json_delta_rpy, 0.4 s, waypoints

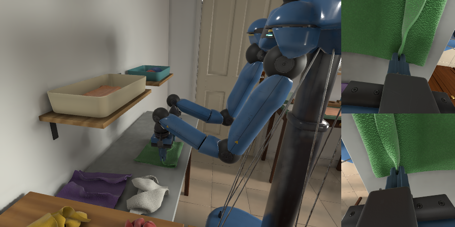R 480 -116 41, -4 7 -100, 100 0 -4, 4. L 485 92 40, -4 -7 -100, -100 0 4, 3. Base. Camera 280 887 577, 20 -92 -35, -97 -22 2

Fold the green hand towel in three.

{"right": {"position": {"x": 3.7, "y": 0.4, "z": -5.4}, "rotation": {"roll": -0.3, "pitch": 2.5, "yaw": 0.0}, "grip": 0.00}, "left": {"position": {"x": 4.1, "y": 0.1, "z": -6.1}, "rotation": {"roll": 0.0, "pitch": 3.0, "yaw": 0.3}, "grip": 0.00}, "base": {"forward": 0.0, "left": 0.1, "turn_left": 0.0}}
